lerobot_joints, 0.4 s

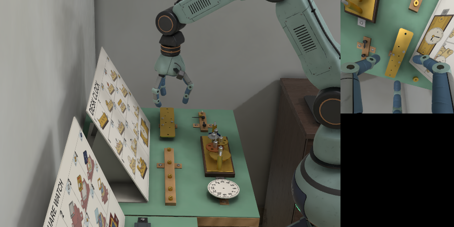R joints 26 17 99 6 55 -19, 422 -206 907, 0 1 -100, 98 -18 -1, 81, tips 0 -51 147, 41 24 147, -41 24 147. Torso joints 166. Base. Camera 469 1387 1687, -3 -89 -46, -100 1 4
{"j1.pos": 26.1, "j2.pos": 16.8, "j3.pos": 98.8, "j4.pos": 6.2, "j5.pos": 55.0, "j6.pos": -18.9, "grip.pos": 57, "thumb_x.pos": 0.0, "thumb_y.pos": -50.8, "thumb_z.pos": 146.6, "index_x.pos": 40.7, "index_y.pos": 23.6, "index_z.pos": 146.6, "middle_x.pos": -40.8, "middle_y.pos": 23.7, "middle_z.pos": 146.6, "t1.pos": 166.0, "forward.pos": 0.0, "left.pos": 0.0, "turn_left.pos": 0.0}

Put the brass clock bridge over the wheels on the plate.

{"j1.pos": 26.0, "j2.pos": 22.1, "j3.pos": 98.5, "j4.pos": 6.3, "j5.pos": 49.6, "j6.pos": -29.7, "grip.pos": 51, "thumb_x.pos": 0.0, "thumb_y.pos": -48.9, "thumb_z.pos": 146.6, "index_x.pos": 38.7, "index_y.pos": 22.2, "index_z.pos": 146.1, "middle_x.pos": -38.8, "middle_y.pos": 22.3, "middle_z.pos": 146.2, "t1.pos": 166.0, "forward.pos": 0.0, "left.pos": 0.0, "turn_left.pos": 0.0}
